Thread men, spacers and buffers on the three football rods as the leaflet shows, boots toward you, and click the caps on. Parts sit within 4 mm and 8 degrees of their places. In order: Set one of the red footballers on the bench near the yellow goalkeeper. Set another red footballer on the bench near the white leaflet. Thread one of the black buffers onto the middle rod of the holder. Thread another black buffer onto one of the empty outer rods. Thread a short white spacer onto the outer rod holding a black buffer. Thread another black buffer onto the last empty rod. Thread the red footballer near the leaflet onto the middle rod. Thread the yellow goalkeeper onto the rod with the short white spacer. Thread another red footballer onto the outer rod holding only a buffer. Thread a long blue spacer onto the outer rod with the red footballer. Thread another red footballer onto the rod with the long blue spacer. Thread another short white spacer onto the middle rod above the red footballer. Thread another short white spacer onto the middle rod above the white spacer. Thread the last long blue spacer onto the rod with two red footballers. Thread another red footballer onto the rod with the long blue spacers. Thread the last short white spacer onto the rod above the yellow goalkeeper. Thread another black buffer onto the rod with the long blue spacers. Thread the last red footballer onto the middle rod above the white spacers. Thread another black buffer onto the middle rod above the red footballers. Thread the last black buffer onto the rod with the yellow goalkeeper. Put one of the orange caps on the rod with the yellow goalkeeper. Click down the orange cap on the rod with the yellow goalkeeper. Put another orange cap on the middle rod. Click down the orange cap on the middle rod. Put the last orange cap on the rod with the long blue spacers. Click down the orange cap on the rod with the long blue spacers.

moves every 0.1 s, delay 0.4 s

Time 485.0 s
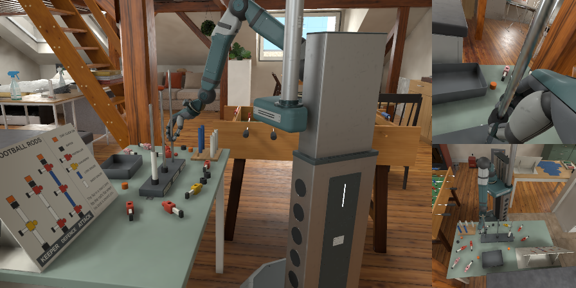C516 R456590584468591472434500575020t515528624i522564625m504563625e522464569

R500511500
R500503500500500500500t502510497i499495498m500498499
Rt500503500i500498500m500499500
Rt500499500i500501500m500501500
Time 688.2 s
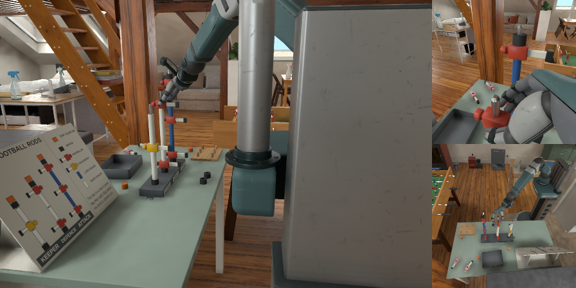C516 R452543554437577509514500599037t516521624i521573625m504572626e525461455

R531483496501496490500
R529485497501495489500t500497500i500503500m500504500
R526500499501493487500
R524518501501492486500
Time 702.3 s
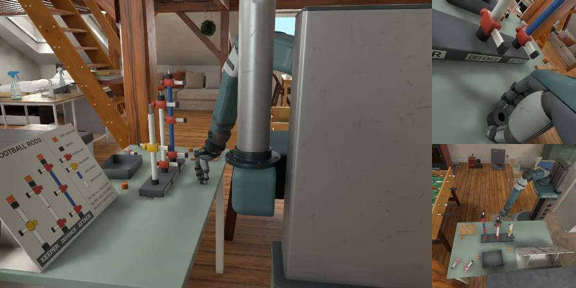C516 R489616541500600500458500591026t515525624i521567625m504566626e526491472

Rt500505499i500498500m500498499
Rt501512497i500495498m500496498
Rt501517496i500494497m501494498
Rt501513497i500494498m501495498
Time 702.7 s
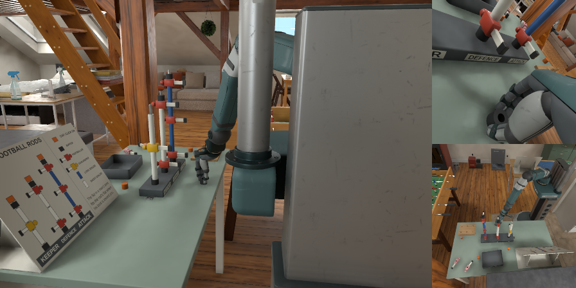C516 R489616541500600500458500591022t515526625i521563626m504562626e526491472

Ri500493498m501494498
R500498500m500494498
R500489500t500512497
R499478499
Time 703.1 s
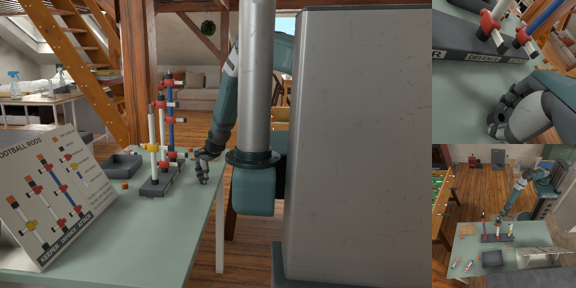C516 R489616541500600500458500591020t516528624i521563625m504562626e526491472

R496465497500499500500
R492457494500498500500
R488452492500497500500t501513497
R486450490500497500500t501514497i499493498
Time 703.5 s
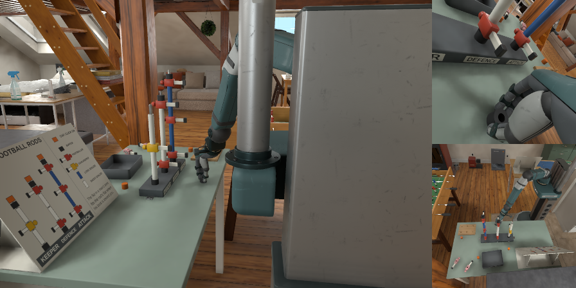C516 R489612541500600500458500591020t516528625i522562625m504562626e527487471

R484450489499496500500t501516496i499492498m500493498
R482450488499496500500i499491497m500493497
R481451488500496500500t501517495i499490497m501492497
R481451488500496500500
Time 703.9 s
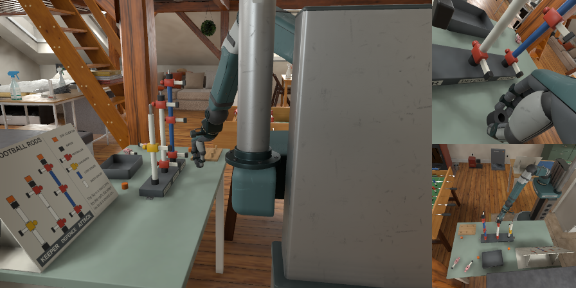C516 R485593538500600501454499589019t516528625i521562625m504562626e527472464

R480451489500496500500
R479451490499496500500
R477452490499496500500
R476452491500496500500
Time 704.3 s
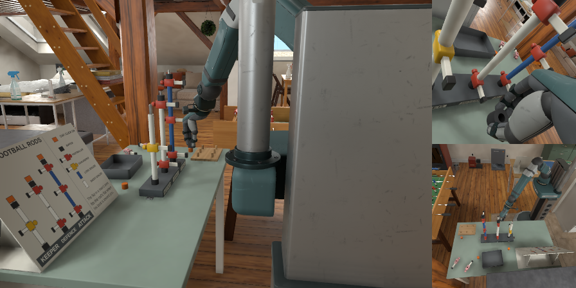C516 R477572534500600501449499586019t516528625i521562625m504562626e528459455

R475453491500495500500
R474454491500495500500
R471455491500495500500
R470458491499495500500
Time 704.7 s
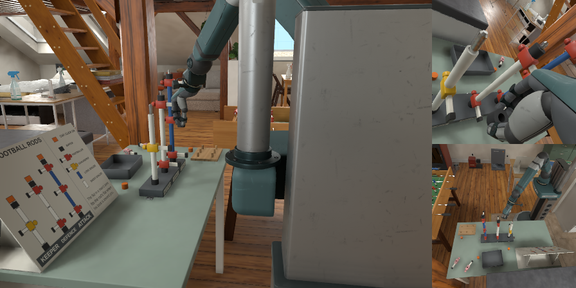C516 R468552530500600500444500583019t516528625i521562625m504562626e528451446

R469466491499496500500
R470476492500496500500
R476492494500496500500
R482504496500497500500
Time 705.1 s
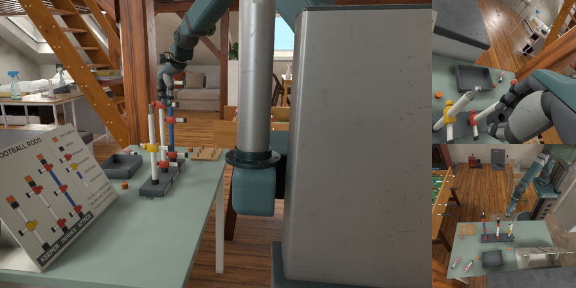C516 R456533527500600500439500579019t516528625i521562625m504562626e527447441

R490512498
R496515499
R500510499
R500504499
